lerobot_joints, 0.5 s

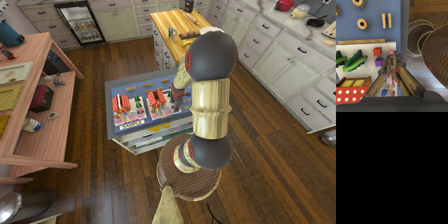R joints 31 -7 42 115 0 30 -100, 355 -195 61, 0 0 -100, -94 35 0, 6. Torso joints 222. Base. Camera 24 149 837, 39 -31 -87, -62 -79 0
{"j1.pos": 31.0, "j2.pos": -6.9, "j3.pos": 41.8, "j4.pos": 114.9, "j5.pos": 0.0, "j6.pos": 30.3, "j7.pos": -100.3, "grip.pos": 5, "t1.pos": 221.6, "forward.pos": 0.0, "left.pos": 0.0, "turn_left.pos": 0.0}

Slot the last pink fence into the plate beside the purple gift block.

{"j1.pos": 30.9, "j2.pos": -7.4, "j3.pos": 41.7, "j4.pos": 115.3, "j5.pos": 0.0, "j6.pos": 30.4, "j7.pos": -100.3, "grip.pos": 13, "t1.pos": 221.2, "forward.pos": -0.1, "left.pos": 0.1, "turn_left.pos": 0.0}
